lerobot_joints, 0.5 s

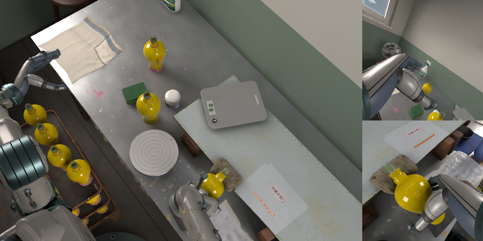R joints 131 17 43 118 71 57 -21, 495 -13 82, 23 54 -81, 36 -82 -44, 93, tips 15 -12 120, 21 108 116, 4 110 120, -12 111 116, -29 107 94. L joints 169 -13 -88 142 -103 92 96, 313 486 392, 90 -31 -32, -38 -91 -18, 93, tips 15 10 122, 21 -103 119, 4 -105 123, -13 -106 119, -28 -102 98. Torso joints 752. Camera 243 -202 1304, 26 34 -90, 80 -59 1
{"right_j1.pos": 131.3, "right_j2.pos": 17.0, "right_j3.pos": 42.6, "right_j4.pos": 118.0, "right_j5.pos": 71.4, "right_j6.pos": 57.2, "right_j7.pos": -21.2, "right_grip.pos": 100, "right_thumb_x.pos": 14.7, "right_thumb_y.pos": -12.2, "right_thumb_z.pos": 119.7, "right_index_x.pos": 21.2, "right_index_y.pos": 108.3, "right_index_z.pos": 116.3, "right_middle_x.pos": 4.2, "right_middle_y.pos": 110.2, "right_middle_z.pos": 119.6, "right_ring_x.pos": -12.5, "right_ring_y.pos": 111.3, "right_ring_z.pos": 116.2, "right_little_x.pos": -28.6, "right_little_y.pos": 107.0, "right_little_z.pos": 94.5, "left_j1.pos": 168.8, "left_j2.pos": -12.9, "left_j3.pos": -88.2, "left_j4.pos": 141.7, "left_j5.pos": -102.9, "left_j6.pos": 91.7, "left_j7.pos": 95.8, "left_grip.pos": 100, "left_thumb_x.pos": 15.0, "left_thumb_y.pos": 9.7, "left_thumb_z.pos": 122.0, "left_index_x.pos": 21.3, "left_index_y.pos": -103.4, "left_index_z.pos": 119.1, "left_middle_x.pos": 4.0, "left_middle_y.pos": -104.9, "left_middle_z.pos": 122.9, "left_ring_x.pos": -12.6, "left_ring_y.pos": -105.6, "left_ring_z.pos": 119.4, "left_little_x.pos": -28.3, "left_little_y.pos": -101.5, "left_little_z.pos": 98.4, "t1.pos": 751.5}

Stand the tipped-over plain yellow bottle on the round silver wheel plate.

{"right_j1.pos": 130.9, "right_j2.pos": 16.6, "right_j3.pos": 42.6, "right_j4.pos": 117.7, "right_j5.pos": 71.0, "right_j6.pos": 57.1, "right_j7.pos": -20.7, "right_grip.pos": 100, "right_thumb_x.pos": 14.7, "right_thumb_y.pos": -11.5, "right_thumb_z.pos": 121.9, "right_index_x.pos": 21.2, "right_index_y.pos": 101.9, "right_index_z.pos": 120.0, "right_middle_x.pos": 4.1, "right_middle_y.pos": 106.2, "right_middle_z.pos": 122.6, "right_ring_x.pos": -12.5, "right_ring_y.pos": 106.3, "right_ring_z.pos": 119.2, "right_little_x.pos": -28.6, "right_little_y.pos": 102.0, "right_little_z.pos": 97.5, "left_j1.pos": 168.9, "left_j2.pos": -12.9, "left_j3.pos": -88.2, "left_j4.pos": 141.7, "left_j5.pos": -102.9, "left_j6.pos": 91.8, "left_j7.pos": 95.8, "left_grip.pos": 100, "left_thumb_x.pos": 15.0, "left_thumb_y.pos": 9.7, "left_thumb_z.pos": 122.0, "left_index_x.pos": 21.3, "left_index_y.pos": -103.4, "left_index_z.pos": 119.1, "left_middle_x.pos": 4.0, "left_middle_y.pos": -104.9, "left_middle_z.pos": 122.9, "left_ring_x.pos": -12.6, "left_ring_y.pos": -105.6, "left_ring_z.pos": 119.4, "left_little_x.pos": -28.3, "left_little_y.pos": -101.5, "left_little_z.pos": 98.4, "t1.pos": 751.5}
